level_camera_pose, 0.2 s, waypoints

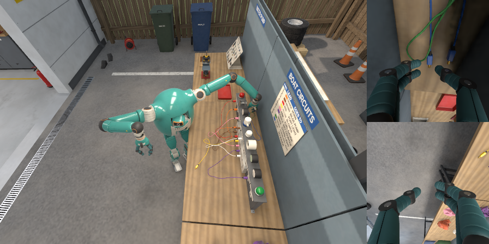R -332 1041 563, 2 97 -23, 99 2 14, 28, tips 0 -23 145, 12 22 147, -12 22 147. L 596 1337 1174, 1 98 21, -100 1 -1, 28, tips 0 23 146, 12 -21 146, -12 -22 146. Base. Camera 2197, -5 78 62, 100 7 0
R417760391502597477599502514028t500500500i500500500m500500500 L649834544501598521400501499028t500500500i500500500m500500500 B500500500

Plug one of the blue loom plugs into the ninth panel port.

Rt500501500 L649837548501595530400502499020t500496500i500503500m500503500
